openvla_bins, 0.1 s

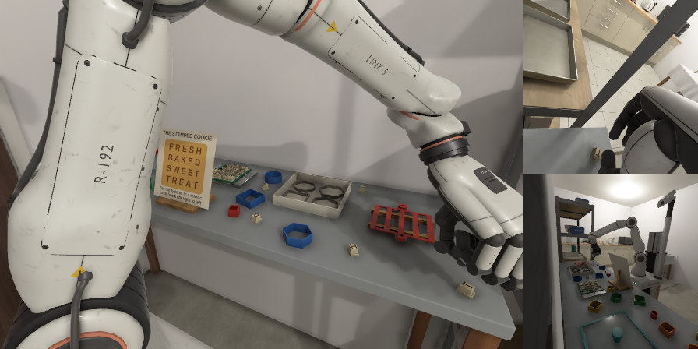R 341 160 424, 2 92 39, 46 34 -82, 8, tips 24 45 154, 25 88 157, 9 61 105, -14 57 94, -30 56 84. Base. Camera 1189, -2 -92 -39

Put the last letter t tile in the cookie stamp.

128 133 130 128 128 128 15 128 128 128 128 128 128 128 128 128 128 128 128 128 128 128 128 128 128
